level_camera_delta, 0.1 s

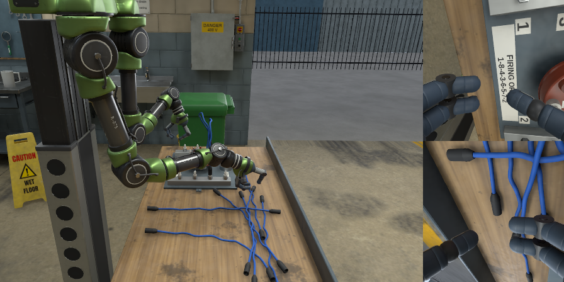R 188 655 1173, 46 85 25, -89 44 14, 30, tips 0 -24 130, 12 23 130, -12 23 131. L -182 605 1567, -19 98 -3, 96 18 -21, 26, tips 0 22 129, 12 -21 131, -12 -21 131. Base. Camera 750, 0 36 93, 100 -1 0

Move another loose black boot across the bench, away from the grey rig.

R504492545517511528501t500500500i500500500m500500500 L500500500500500500501t500500500i500500499m500500500 B500500500
